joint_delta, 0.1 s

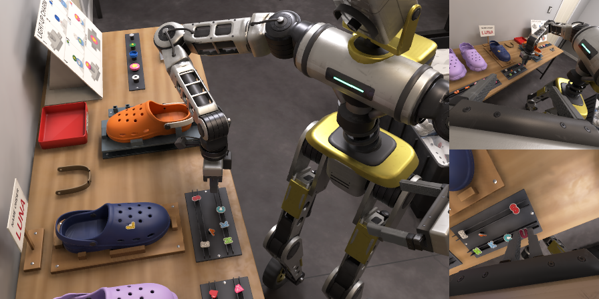R joints 66 63 -93 130 -115 79 119, 309 -221 863, 2 0 -100, -75 -66 -1, 16. L joints 16 57 18 119 -50 92 -38, 318 227 1164, 3 -90 -43, -100 -5 5, 110. Torso joints 446. Base. Camera 892 376 1830, -51 -49 -71, -68 73 -1

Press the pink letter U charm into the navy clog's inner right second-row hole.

R538495527490483531481498
